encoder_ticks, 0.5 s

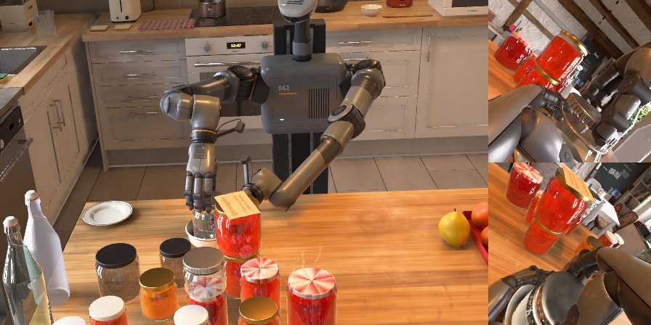R joints 79 58 -51 55 -112 74 -159, 744 -290 141, -1 -1 -100, 99 -16 -1, 77, tips 17 1 124, 28 95 125, 6 95 125, -17 92 121. L joints 88 -1 -106 32 -27 -25 -135, 742 -286 91, 38 -91 -13, -92 -37 -11, 80, tips 17 3 124, 28 -94 125, 6 -94 125, -17 -92 121. Torso joints 565. Camera 2185 -159 910, -91 -2 -42, 0 100 -4
2951,2708,1469,2674,772,2887,242,77,17,1,124,28,95,125,6,95,125,-17,92,121,3044,2033,846,2407,1736,1762,512,80,17,3,124,28,-94,125,6,-94,125,-17,-92,121,565

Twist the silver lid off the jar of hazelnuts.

2960,2734,1473,2695,772,2900,258,62,21,39,121,26,71,125,6,84,124,-17,91,121,3044,2031,846,2404,1733,1763,516,84,17,4,123,28,-97,125,6,-96,125,-17,-94,121,565
